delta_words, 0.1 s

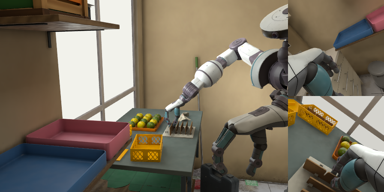R 174 521 1682, 0 100 -1, -97 0 25, 1, tips 22 47 154, 34 69 154, 9 68 155. L 221 301 613, -20 98 -4, 96 21 18, 59, tips 21 -18 154, 34 -97 155, 9 -98 155. Base. Camera 574, 0 19 98, 100 2 0

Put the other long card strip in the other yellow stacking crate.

R up 20t500501499i500499500m500500499 L right 0 open 1t500500500i500499500 B500500500
